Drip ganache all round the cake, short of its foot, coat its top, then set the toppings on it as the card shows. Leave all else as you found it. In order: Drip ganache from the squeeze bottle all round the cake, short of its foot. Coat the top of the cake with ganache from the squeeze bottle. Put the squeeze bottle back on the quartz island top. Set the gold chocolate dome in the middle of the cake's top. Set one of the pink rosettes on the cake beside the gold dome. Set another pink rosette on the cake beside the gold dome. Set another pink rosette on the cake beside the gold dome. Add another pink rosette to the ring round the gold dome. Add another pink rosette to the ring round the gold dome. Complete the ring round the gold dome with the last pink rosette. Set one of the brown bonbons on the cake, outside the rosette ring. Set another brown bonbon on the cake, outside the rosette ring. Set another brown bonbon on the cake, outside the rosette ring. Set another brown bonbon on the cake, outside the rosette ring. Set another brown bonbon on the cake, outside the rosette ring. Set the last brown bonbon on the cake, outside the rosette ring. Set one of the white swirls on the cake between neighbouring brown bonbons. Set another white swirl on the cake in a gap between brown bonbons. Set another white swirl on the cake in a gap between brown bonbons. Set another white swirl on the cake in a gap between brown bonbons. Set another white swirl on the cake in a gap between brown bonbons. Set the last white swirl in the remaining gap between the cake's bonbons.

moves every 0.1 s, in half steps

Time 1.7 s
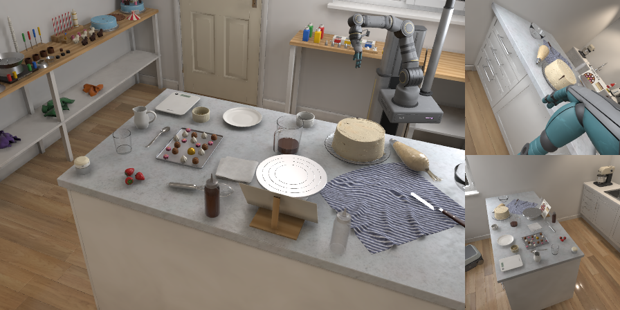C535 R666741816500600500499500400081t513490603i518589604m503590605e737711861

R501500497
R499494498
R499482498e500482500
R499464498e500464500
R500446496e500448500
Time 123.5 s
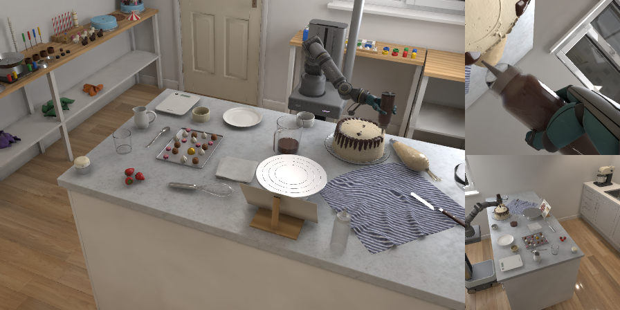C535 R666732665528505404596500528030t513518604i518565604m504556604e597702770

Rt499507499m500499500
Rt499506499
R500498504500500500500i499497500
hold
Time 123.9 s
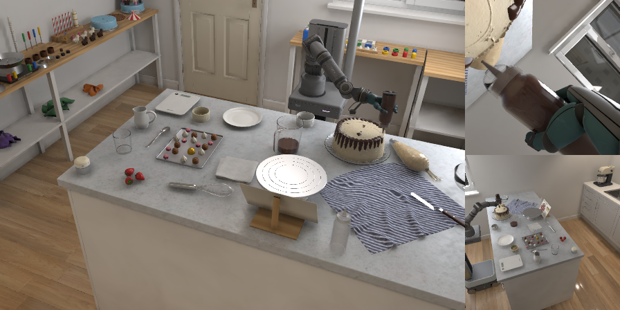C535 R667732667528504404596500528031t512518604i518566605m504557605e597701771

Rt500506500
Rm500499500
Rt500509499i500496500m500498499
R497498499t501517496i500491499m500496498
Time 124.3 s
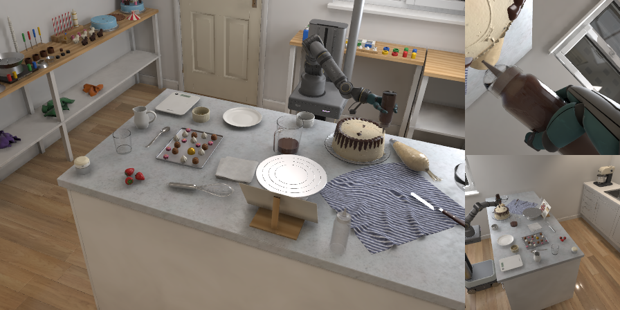C535 R667732667528504404596500528031t513517604i518566605m504556605e597701771

Rt501521495i500488499m500494498
Ri499488498
hold
hold
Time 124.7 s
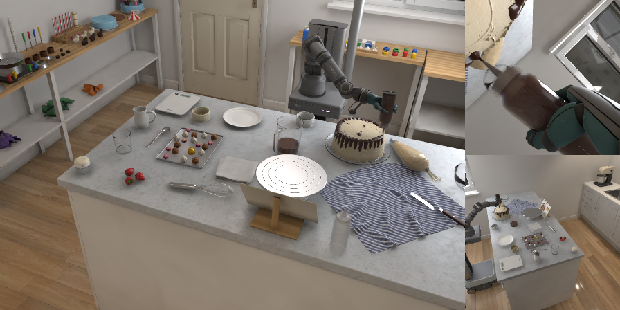C535 R667732667528504404596500528027t513520603i518563604m504555604e597701771

hold
hold
hold
hold
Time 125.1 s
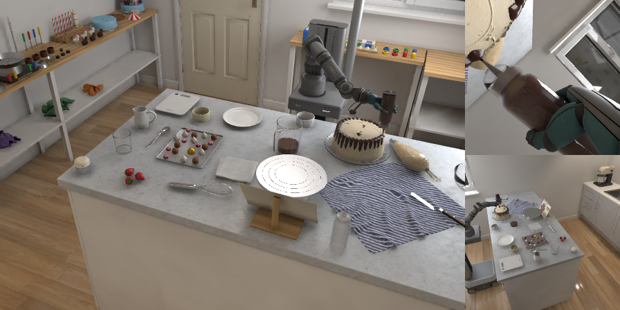C535 R667732667528504404596500528027t513520603i517563604m504555604e597701771

hold
hold
hold
hold
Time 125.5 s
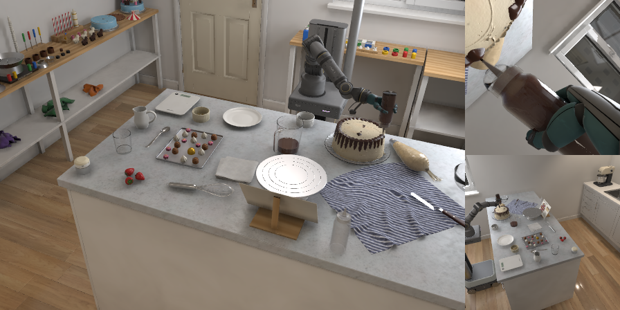C535 R667732667528504404596500528027t513520603i517563604m504555604e597701771

Rt501514497i500494500m500496499
R500496504t500511498i500495500m500497499
R506496519t500509499i500497501m500498500
R511496535t500508499
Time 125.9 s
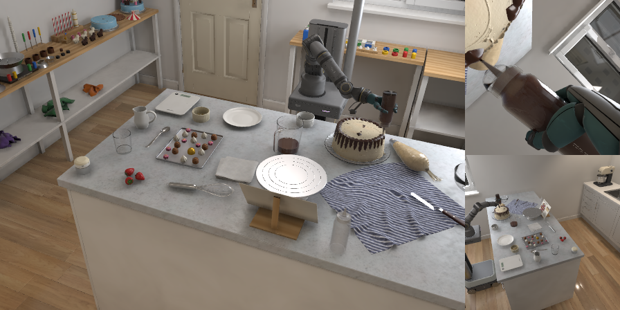C535 R667732668528504404596500529029t513519604i518565605m504556605e597701771

R510496533t500507499i500497500m500499499
R505498522t500507499m500499499
Ri500496500
Rt500506499i499497500m500499500
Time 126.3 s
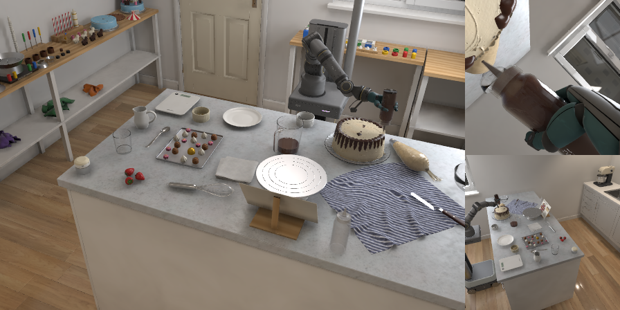C535 R669732671528504404596500528031t513518604i518566605m504556604e597699773

hold
hold
Rt500512498i500493499m500497499
R500496500t501520495i500488498m500494498
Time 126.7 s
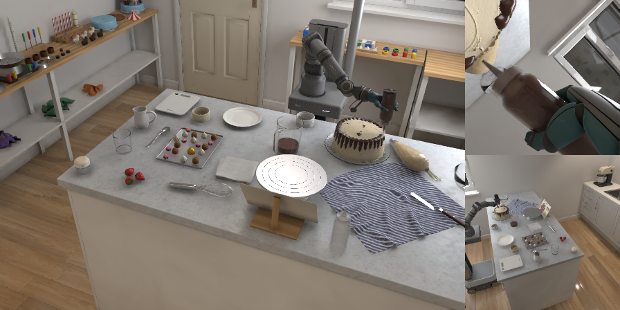C535 R669732671528504404596500528030t513518604i518565604m504556604e597699774

Ri500488498
hold
hold
hold
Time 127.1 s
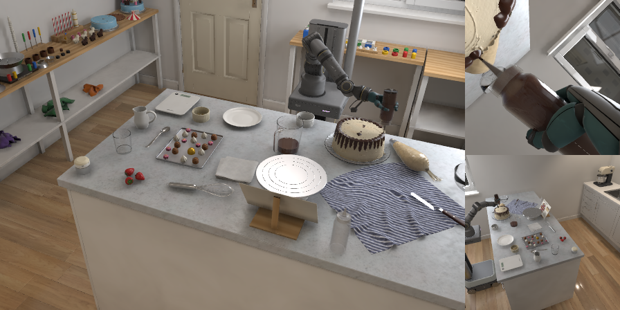C535 R669732671528504404596500528026t513521603i518563604m504555604e597699773

hold
hold
hold
hold
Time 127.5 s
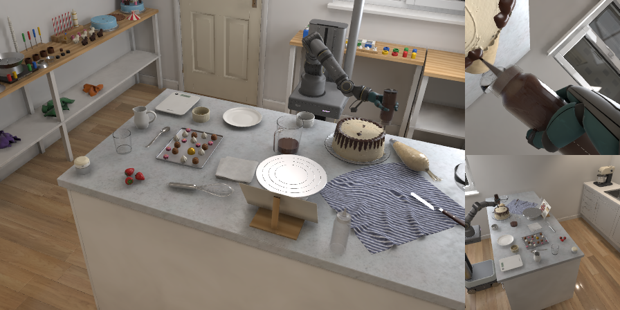C535 R669732671528504404596500528026t513520603i518563604m504555604e597699773

hold
hold
hold
Rt500513498i499493500m500496499
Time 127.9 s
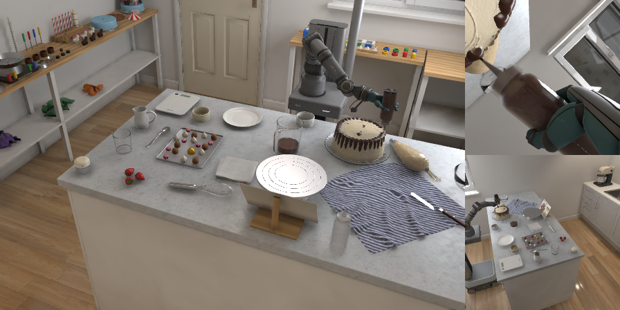C535 R669732671528504404596500528026t513520603i518563604m504555604e597699773

R500498504t500510498i499495500m500497499
R503498521t499508499i500496500m500498499
R507498536t499507499i500496500
R507498536t499507500i500497501m500499500
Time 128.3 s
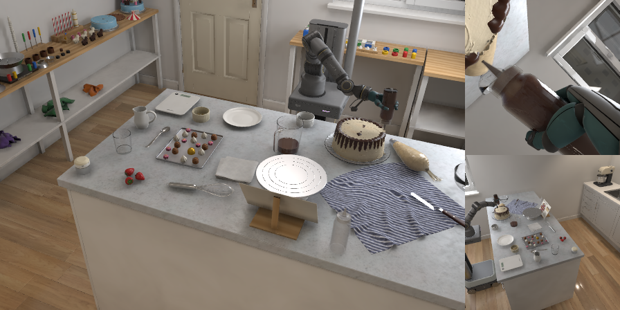C535 R670732674528504404596500528029t513519604i518565604m504556604e597698775

Rt500506500
Ri500497500m500499500
Rt500507499m500499500
hold
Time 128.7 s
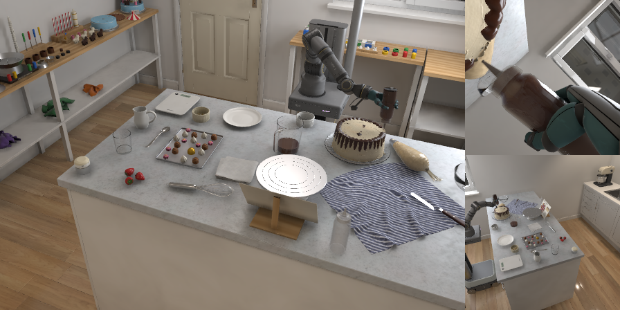C535 R670732676528504404596500528031t513517604i518566605m504557605e597696776

Rt500507499i499497500
Rt500509498i499496500
R498496501t501516496i499491499m500496498
Rt501520495i499487498m500494498
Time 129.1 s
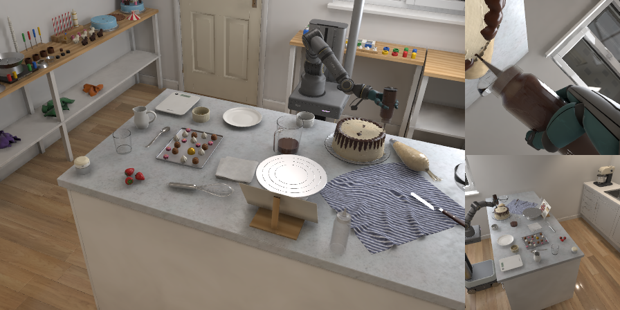C535 R670732676528504404596500528028t513519603i518565604m504556604e597696776

hold
Ri500489499
hold
hold
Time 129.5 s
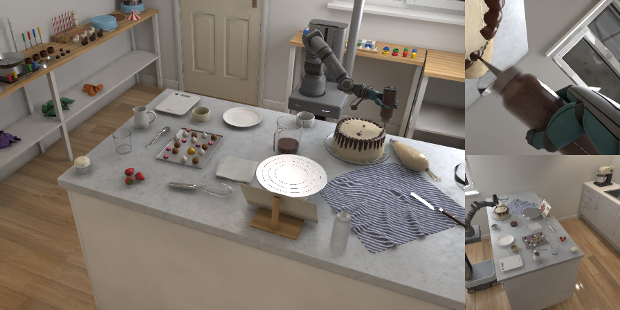C535 R670732676528504404596500528027t513520603i518563604m504555604e597696776

hold
hold
hold
hold
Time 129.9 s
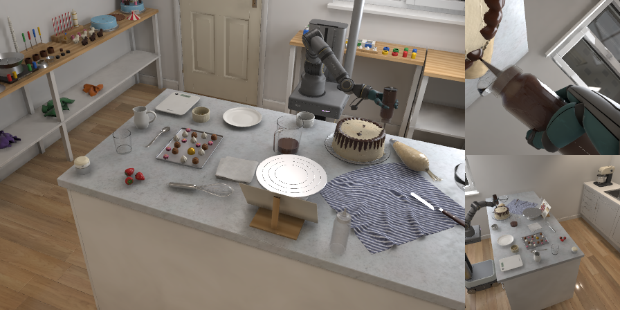C535 R670732676528504404596500528027t513520603i518563604m504555604e597696776

hold
hold
hold
Rt500514497i499493499m500497499
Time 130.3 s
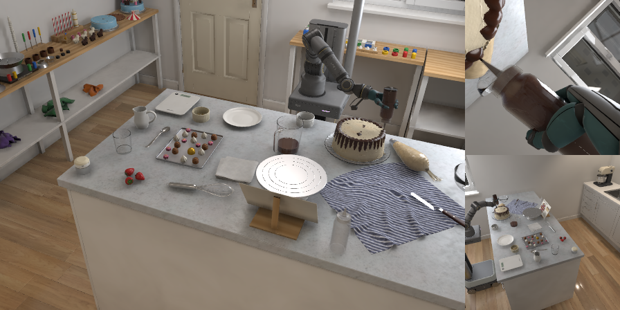C535 R670732676528504404596500528027t513520603i518563604m504555604e597696776

R499498503t499511498i499495500m500498499
R502498519t499509499i500496500m500498500
R505498535t499507500i500497501m500499500
R505496535t500507499
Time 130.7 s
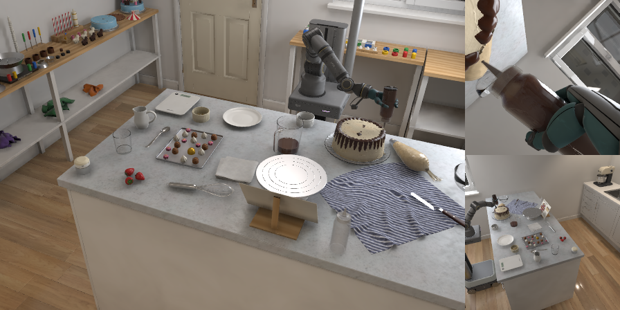C535 R671732679529504404596500529030t512518604i518566605m504556605e597695778

Rt500507499i500497500
R498498510t500507499m500499500
hold
hold
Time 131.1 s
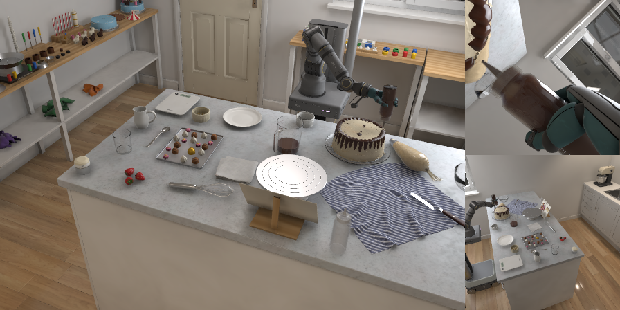C535 R671732681528504404596500528031t512518604i518566605m504556605e598693780

Rt500506499i499497500
Rt500509499i499496500
Rt501516497i499491499m500496498
R499498503t501521495i500488498m500494498
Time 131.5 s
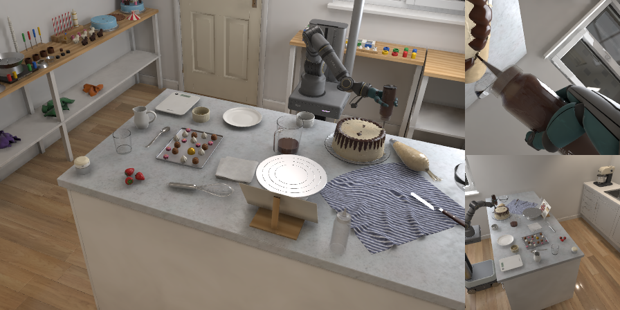C535 R671732681528504404596500528029t513519604i517565604m504556604e598693780

Ri500487498
hold
Rt501518496i499490499
hold
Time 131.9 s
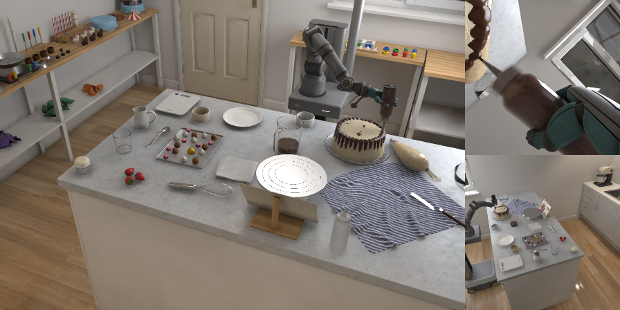C535 R671732681528504404596500528027t513520603i518563604m504555604e598693780

hold
hold
hold
hold
